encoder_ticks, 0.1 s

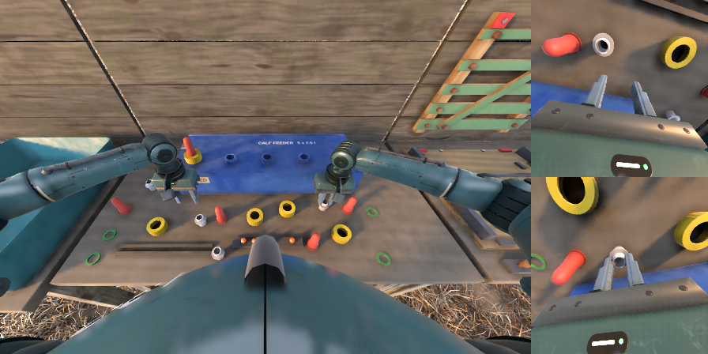R joints 65 44 -83 96 71 -80 52, 459 -208 42, 0 1 -100, 0 100 1, 23. L joints 64 53 -79 103 73 -85 49, 444 254 76, 0 1 -100, -1 100 1, 44. Torso joints 428. Base. Head 0 48. Camera 108 0 554, 67 0 -74, 0 -100 0
2784,2554,1099,3144,2856,1132,2642,23,2782,2652,1153,3217,2877,1086,2609,44,428,0,0,2048,2047,2592

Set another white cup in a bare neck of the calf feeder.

2784,2554,1099,3144,2856,1132,2642,18,2779,2655,1153,3250,2873,1079,2638,44,428,0,0,2048,2048,2591
